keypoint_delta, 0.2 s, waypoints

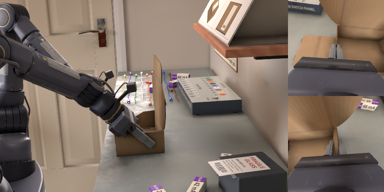R -7 446 1157, 70 71 9, 10 3 -99, 16. L -54 446 1360, 82 57 8, 9 0 -100, 2. Base. Camera 483, -1 26 96, 100 5 0

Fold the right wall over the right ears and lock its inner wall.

R501501501497502510500502487 L500499501499502502500502493 B500500500
